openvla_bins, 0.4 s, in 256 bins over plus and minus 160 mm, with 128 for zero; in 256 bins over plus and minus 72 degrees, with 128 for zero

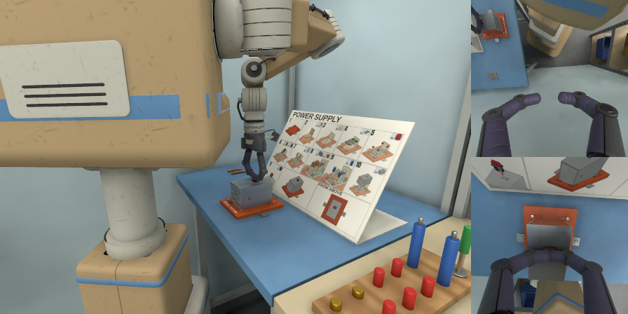R 57 69 747, 3 96 27, 46 23 -86, 0, tips 0 -7 126, 0 4 127. L -341 -270 717, 3 96 27, -91 13 -39, 25, tips 0 21 130, 0 -20 130. Base. Camera 350, -3 -96 -27

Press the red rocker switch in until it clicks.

128 120 127 128 128 128 1 128 128 128 128 128 129 128 128 128 128 128 128 49 128 128 128 128 128 128 128 128 128
